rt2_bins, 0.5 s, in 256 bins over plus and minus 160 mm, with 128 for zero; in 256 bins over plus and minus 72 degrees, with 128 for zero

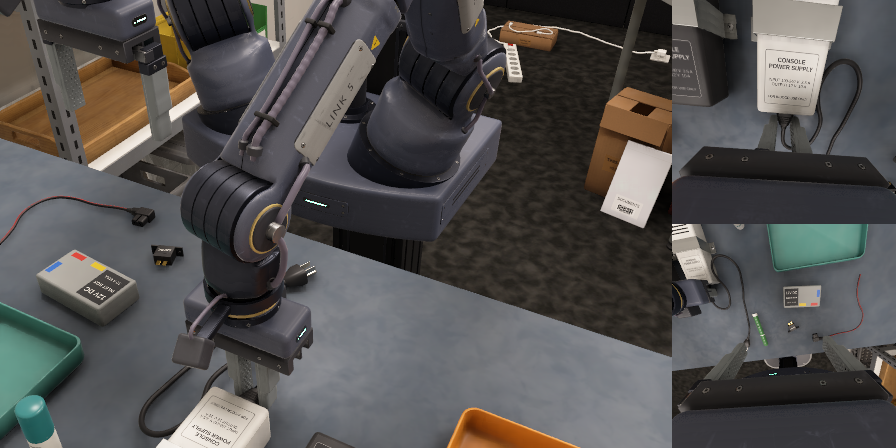R 447 -11 246, 0 0 -100, 0 -100 0, 110. L 527 203 28, -1 0 -100, 6 -100 0, 18. Camera 881 499 584, -69 -40 -61, -50 86 1

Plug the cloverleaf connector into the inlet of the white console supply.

0 126 129 128 128 128 128 0 125 128 129 128 127 128 254
